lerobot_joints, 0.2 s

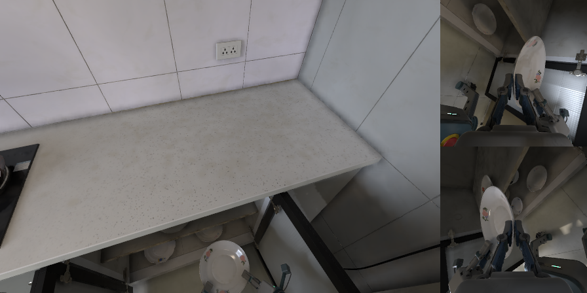R joints -15 21 -12 139 29 -53 51, 356 -113 144, 59 53 -61, -25 -60 -76, 5. L joints -26 -4 -24 139 -3 -50 57, 329 33 148, 69 -38 -62, 43 -47 77, 5. Torso joints 137. Base. Camera 251 -7 994, 66 -4 -75, -7 -100 0
{"right_j1.pos": -14.7, "right_j2.pos": 21.0, "right_j3.pos": -11.9, "right_j4.pos": 139.0, "right_j5.pos": 28.5, "right_j6.pos": -52.9, "right_j7.pos": 51.4, "right_grip.pos": 5, "left_j1.pos": -25.5, "left_j2.pos": -4.3, "left_j3.pos": -24.3, "left_j4.pos": 139.2, "left_j5.pos": -2.6, "left_j6.pos": -49.9, "left_j7.pos": 56.9, "left_grip.pos": 6, "t1.pos": 137.3, "forward.pos": 0.0, "left.pos": 0.0, "turn_left.pos": 0.0}

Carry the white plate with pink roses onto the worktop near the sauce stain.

{"right_j1.pos": -15.6, "right_j2.pos": 21.1, "right_j3.pos": -12.2, "right_j4.pos": 137.2, "right_j5.pos": 29.8, "right_j6.pos": -52.2, "right_j7.pos": 51.7, "right_grip.pos": 0, "left_j1.pos": -26.1, "left_j2.pos": -3.9, "left_j3.pos": -23.4, "left_j4.pos": 137.5, "left_j5.pos": -0.4, "left_j6.pos": -49.4, "left_j7.pos": 57.2, "left_grip.pos": 0, "t1.pos": 161.6, "forward.pos": 0.0, "left.pos": 0.1, "turn_left.pos": 0.0}
